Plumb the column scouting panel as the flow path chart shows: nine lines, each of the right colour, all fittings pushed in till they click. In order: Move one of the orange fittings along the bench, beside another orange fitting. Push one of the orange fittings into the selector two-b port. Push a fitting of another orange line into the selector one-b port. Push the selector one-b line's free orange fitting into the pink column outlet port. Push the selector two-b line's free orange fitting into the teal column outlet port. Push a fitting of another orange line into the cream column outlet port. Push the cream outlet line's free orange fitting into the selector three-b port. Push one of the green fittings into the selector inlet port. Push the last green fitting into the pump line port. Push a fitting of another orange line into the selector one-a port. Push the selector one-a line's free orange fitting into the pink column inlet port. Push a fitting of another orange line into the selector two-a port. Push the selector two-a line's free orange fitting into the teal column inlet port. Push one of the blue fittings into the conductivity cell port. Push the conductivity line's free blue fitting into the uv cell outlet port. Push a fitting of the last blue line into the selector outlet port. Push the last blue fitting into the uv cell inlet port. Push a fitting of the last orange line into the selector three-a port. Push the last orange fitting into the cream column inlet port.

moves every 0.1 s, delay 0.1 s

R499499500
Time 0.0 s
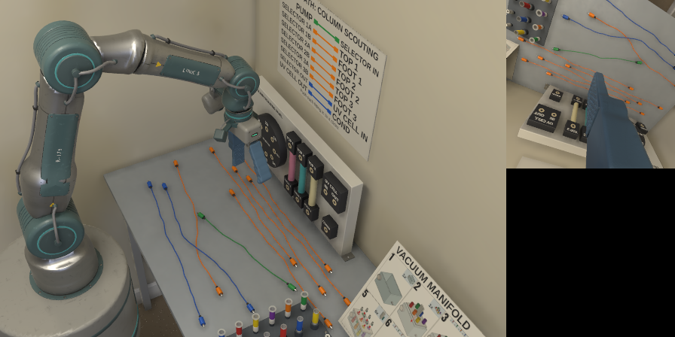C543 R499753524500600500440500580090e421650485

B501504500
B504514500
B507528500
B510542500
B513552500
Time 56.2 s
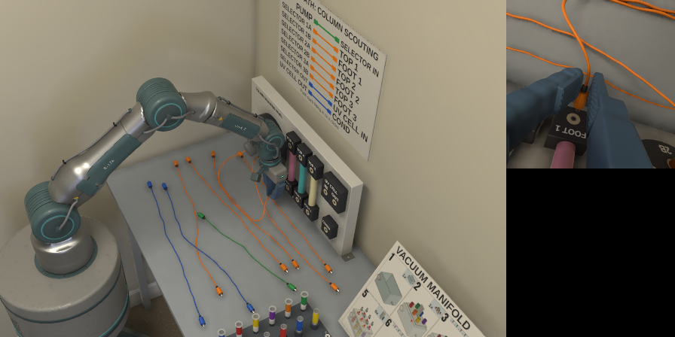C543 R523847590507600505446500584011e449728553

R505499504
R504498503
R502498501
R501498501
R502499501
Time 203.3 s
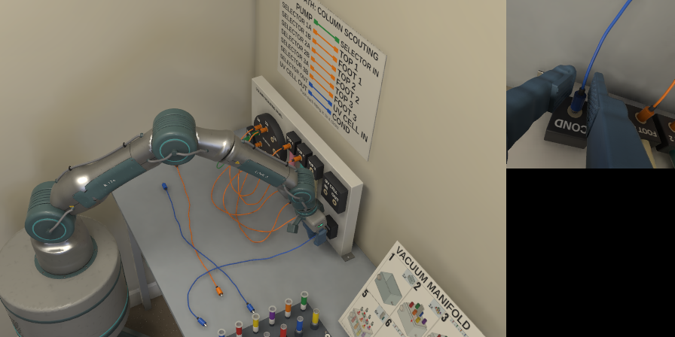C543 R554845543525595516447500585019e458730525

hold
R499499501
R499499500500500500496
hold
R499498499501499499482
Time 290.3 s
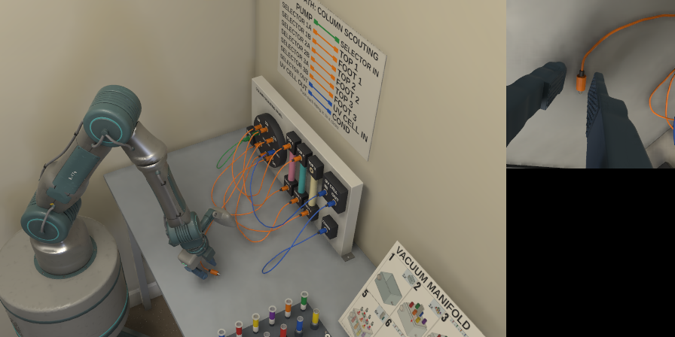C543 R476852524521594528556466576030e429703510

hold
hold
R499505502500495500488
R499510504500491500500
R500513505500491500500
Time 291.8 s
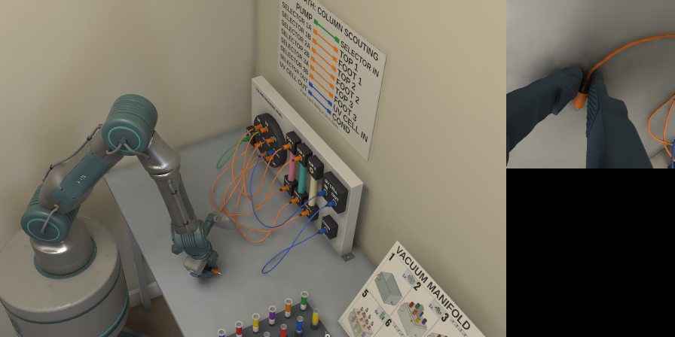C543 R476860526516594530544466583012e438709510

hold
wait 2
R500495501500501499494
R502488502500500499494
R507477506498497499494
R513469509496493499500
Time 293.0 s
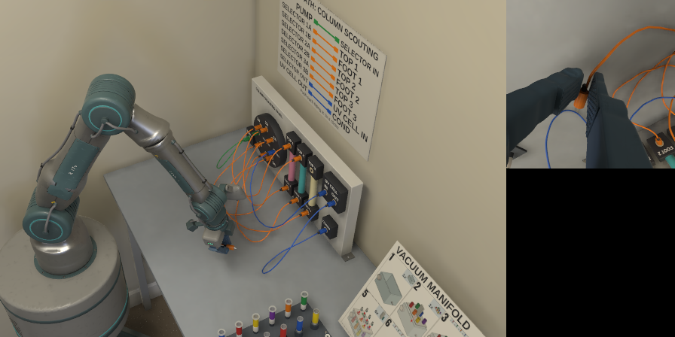C543 R488840534513596523525474593011e426701518

R529463519493483499500
R530463520493483500500
R530464520493483500500
R530465520493483501500
R531466521494483501500
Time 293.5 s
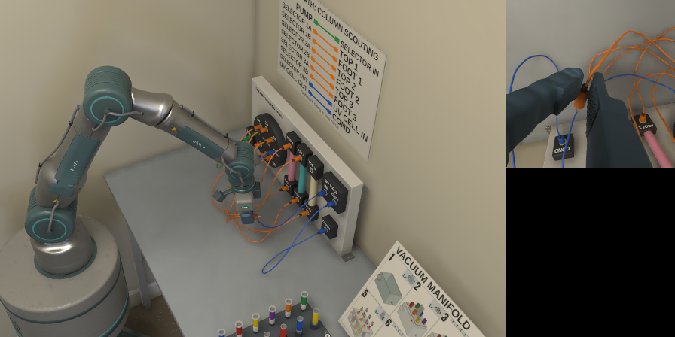C543 R507819545507599512490489599011e426701526

R533467521494482501500
R533470522495482501500
R535475523495484502500
R535480522495486502500
R532488520497490501500
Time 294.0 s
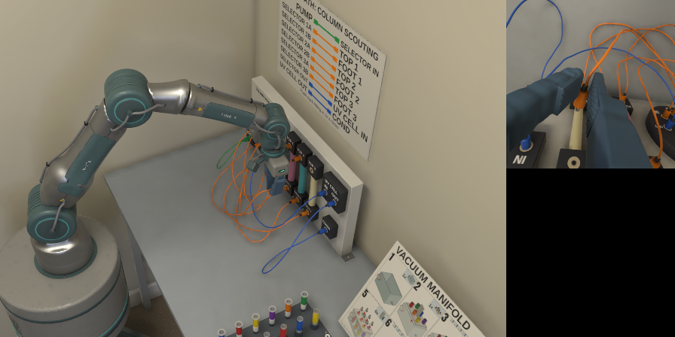C543 R523805555501600503463498593011e435708532

R527494517499494500500
R519497512
R512498508
hold
R500499501
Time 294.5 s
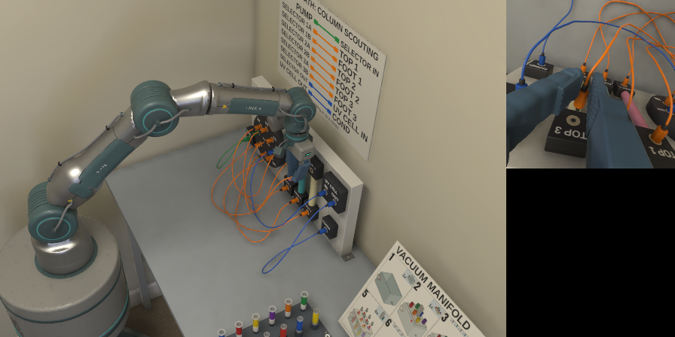C543 R537801563500600500453500588011e447720538

hold
hold
hold
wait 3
R501499501
R504498502
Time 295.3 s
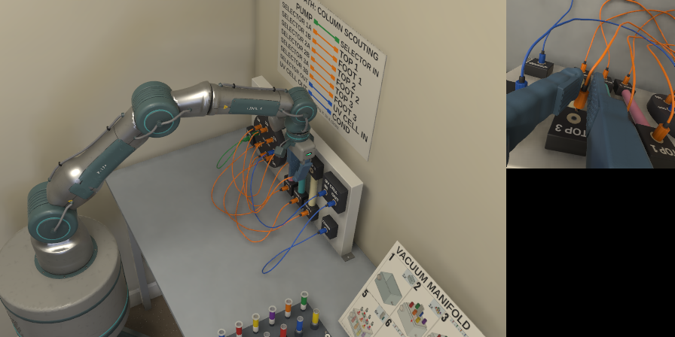C543 R538801563500600500453500588011e447720538

R504499502
R503499502
R501498502
R501498502
R501498502
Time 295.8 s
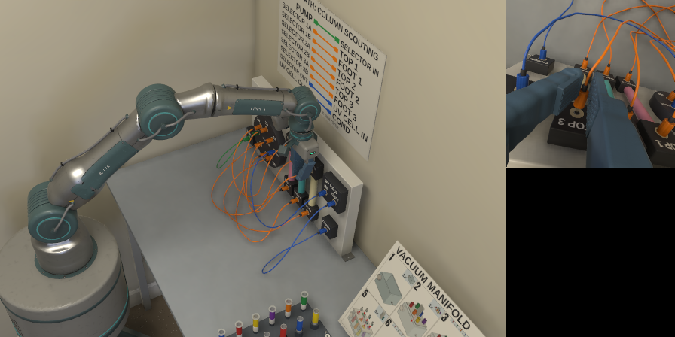C543 R540801565500600500453500588011e449723539

hold
hold
R499499500
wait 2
R500499501
R501499501
R502499502
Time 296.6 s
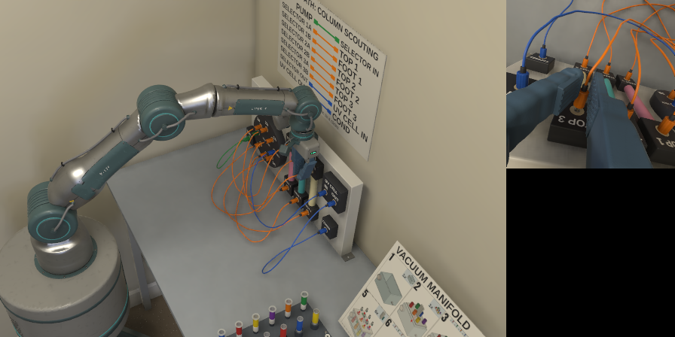C543 R540801565500600500453500588011e450724539

R502499502
R502499502
hold
R500499501
R499499500
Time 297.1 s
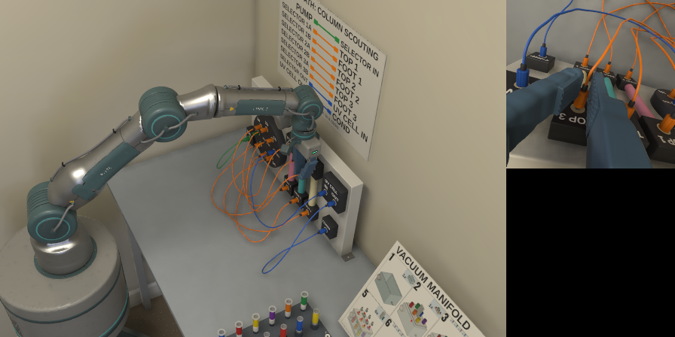C543 R541801565500600500453500588011e451725540

R498499500
hold
hold
R498499500500500500510
R498499500500500500508
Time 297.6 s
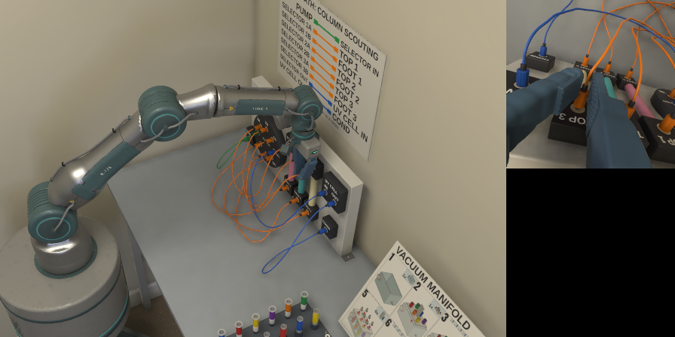C543 R541801565500600500453500588011e451724539

hold
hold
R498499500500500499500
R498501501501499498500
R498503501502499497500
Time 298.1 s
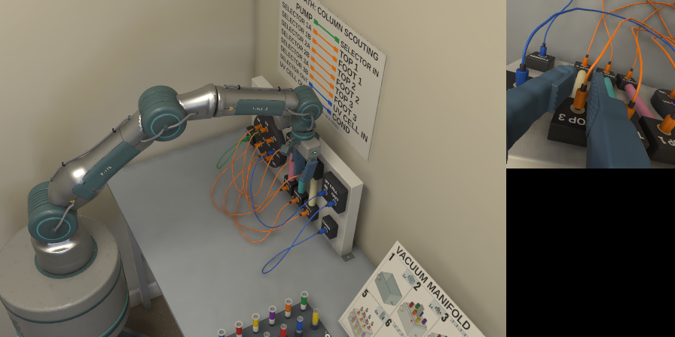C543 R541802565501600501453500588019e450723539

R498504499502499496500
R498503498501499497500
hold
R499499500
R499499500500500500496
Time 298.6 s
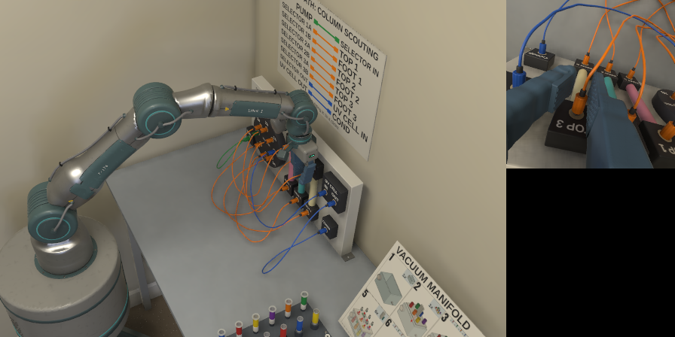C543 R541804565505600503452500587019e448721538

hold
R498498500500500500481
hold
hold
hold
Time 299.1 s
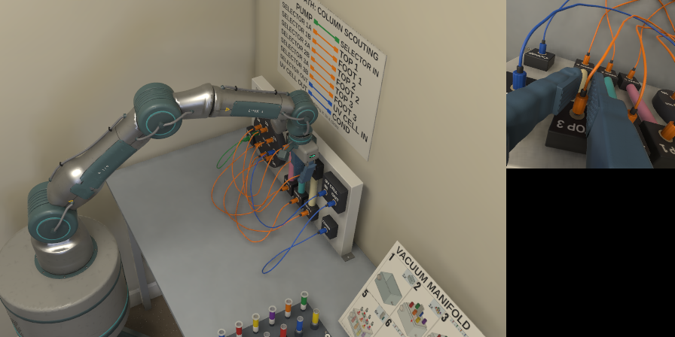C543 R541804565505600503452500588012e448721538

hold
R500498501500501500500
R501498502499501501500
R503498502499501501500
R504498503499501501500
R505498503
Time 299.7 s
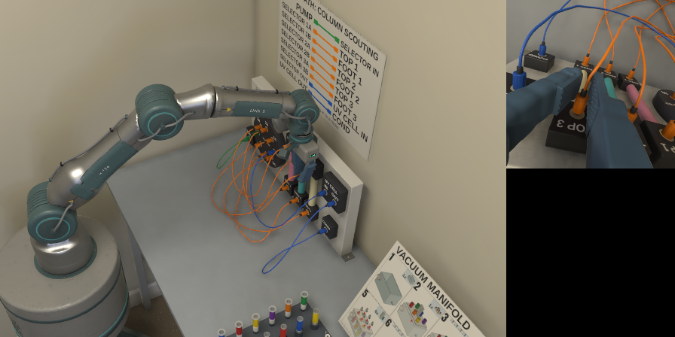C543 R541804565502600501453500588012e450724539

R506498503500500501500
R505498503
R506497503499500500500
R506497503499500500500
hold
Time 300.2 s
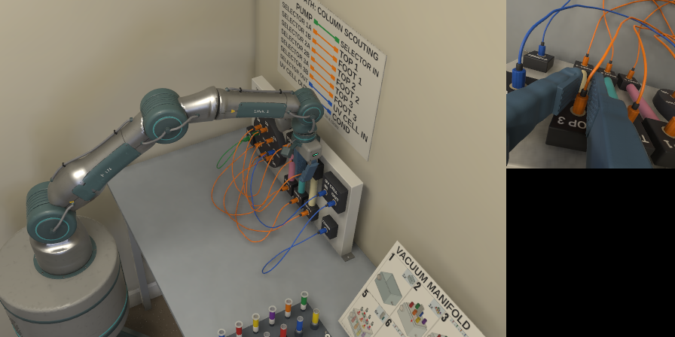C543 R542804566499600500453500588012e453728540

R503497502
R501497500
hold
hold
R498498500500500500500
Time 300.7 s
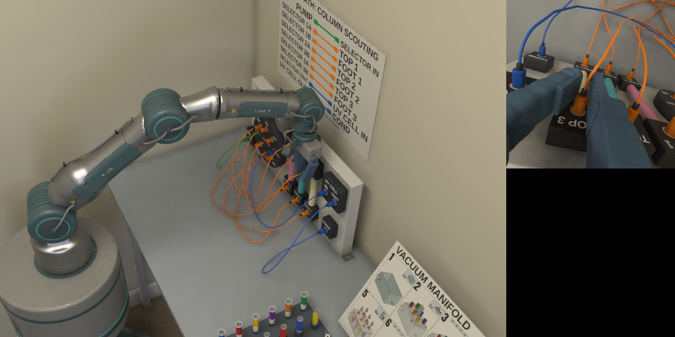C543 R542804566499600500453500588012e452727540

hold
hold
hold
R498498500500500500510
R498498500500500500507
hold
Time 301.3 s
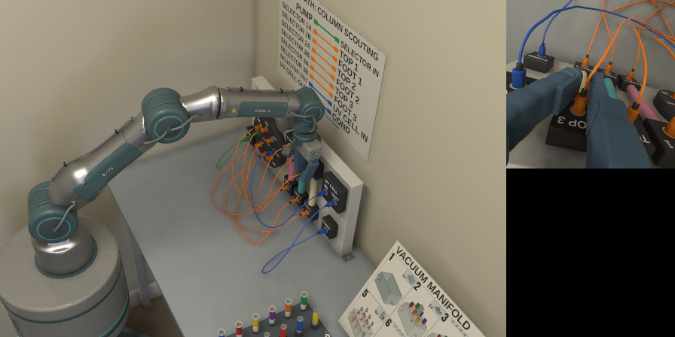C543 R542804566499600500453500588012e452726540

hold
hold
R496495498500500499500
R491491497
R482484492
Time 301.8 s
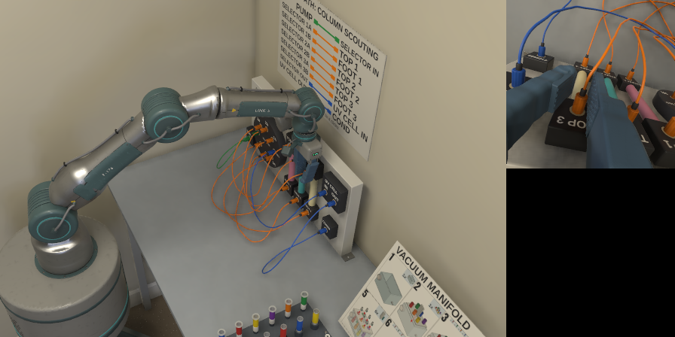C543 R542803566499600500453500588019e451726540

R473480487501500499540
R462481482501500498540
R453486479501500497540
R448489479502500497540
R448490479502500496520
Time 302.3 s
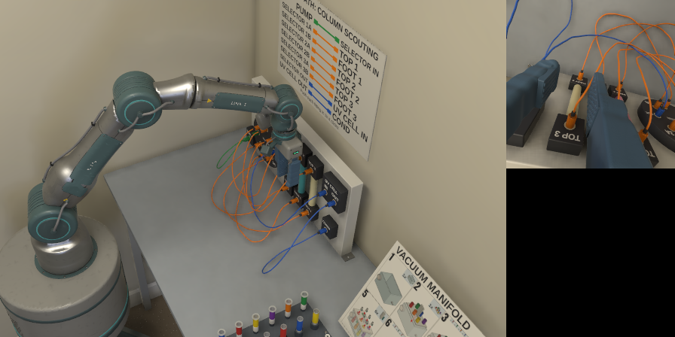C543 R523795557503600502453500588059e429704532

R449493479502500496500
R451496480502500496500
R457499482502500497500
R464501485502500498500
R475501488501500499500
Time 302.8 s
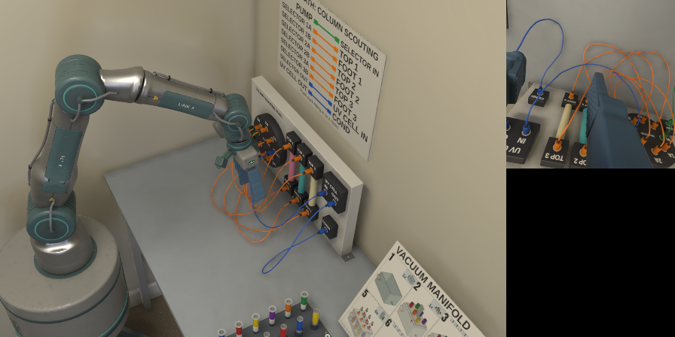C543 R498793547511599506453500588070e404692524

R484499492500500499500
R491498496
hold
hold
hold
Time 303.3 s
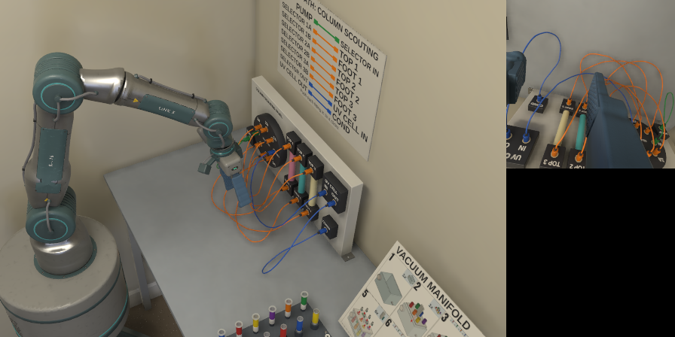C543 R492794544513599507453500588070e400690522

hold
hold
hold
hold
hold
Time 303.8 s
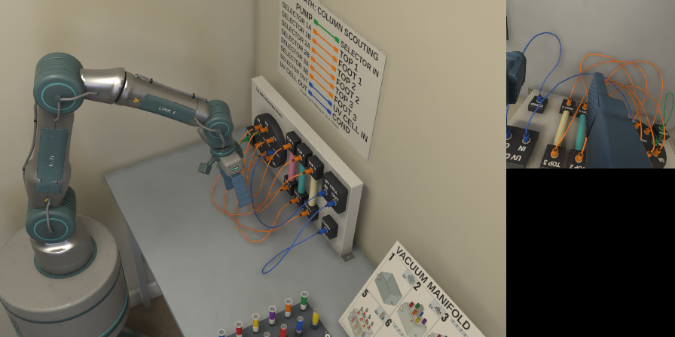C543 R493794544513599507453500588070e400690522

hold
hold
hold
hold
hold
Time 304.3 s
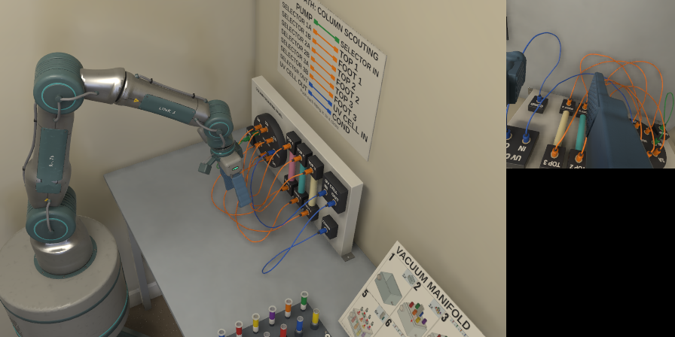C543 R493794544513599507453500588070e400690522

done
